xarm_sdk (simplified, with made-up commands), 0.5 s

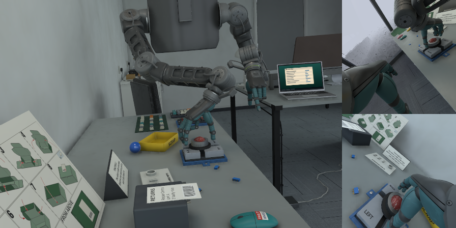R 569 -27 67, 0 0 -100, 21 -98 0, 88, tips 15 -5 124, 24 98 126, 6 98 125, -10 40 66. L 403 220 132, 0 0 -100, -100 0 0, 71, tips 15 12 123, 15 -104 124, 6 -43 74, -10 -40 66. Base. Camera 1639 -156 391, -98 4 -21, 5 100 -8
right.set_servo_cartesian([569.0, -27.2, 66.8, 179.7, -0.1, 12.4])
right.set_gripper_position(775)
right.move_thumb(15.2, -4.7, 124.2)
right.move_index(23.9, 97.9, 125.6)
right.move_middle(5.9, 97.9, 125.1)
right.move_ring(-10.3, 40.4, 66.0)
left.set_servo_cartesian([402.7, 219.9, 131.8, -180.0, 0.0, -90.0])
left.set_gripper_position(627)
left.move_thumb(15.1, 12.3, 123.0)
left.move_index(15.4, -103.7, 124.4)
left.move_middle(6.0, -43.4, 74.4)
left.move_ring(-9.7, -40.2, 66.1)
base.move(0.0, 0.0, 0.0)

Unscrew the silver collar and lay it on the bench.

right.set_servo_cartesian([569.6, -26.4, 62.8, 179.7, -0.1, 9.4])
right.set_gripper_position(776)
right.move_index(23.8, 98.2, 125.5)
right.move_middle(5.9, 97.9, 125.0)
right.move_ring(-10.3, 40.4, 66.1)
left.set_servo_cartesian([402.6, 219.8, 131.8, -180.0, 0.0, -90.0])
left.set_gripper_position(631)
left.move_thumb(15.0, 12.0, 123.1)
left.move_index(16.1, -105.7, 124.2)
left.move_middle(6.0, -43.2, 74.5)
left.move_ring(-9.6, -40.3, 65.8)
base.move(0.0, 0.1, 0.0)
